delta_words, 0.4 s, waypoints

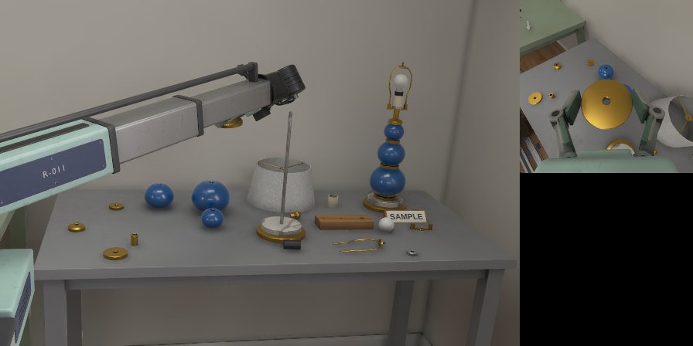R -65 362 1718, -67 56 48, 51 -12 85, 79. Base. Camera 1412, 2 29 96, 100 -7 0

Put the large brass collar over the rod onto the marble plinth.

R right 148 up 66 tipnear 3 cw 7 tipleft 3 close 10
